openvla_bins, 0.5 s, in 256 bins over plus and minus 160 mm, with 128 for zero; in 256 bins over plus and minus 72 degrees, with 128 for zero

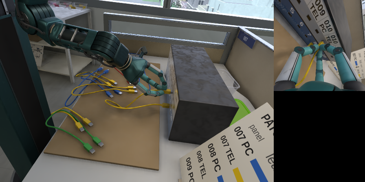R 85 -8 593, 80 55 26, 19 17 -97, 5, tips 0 -10 152, 8 5 152, -10 6 153. Base. Camera 442, 7 -82 -57

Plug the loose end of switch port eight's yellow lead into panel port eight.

133 128 127 128 128 128 0 128 129 127 126 127 126 130 127 126 128 128 128
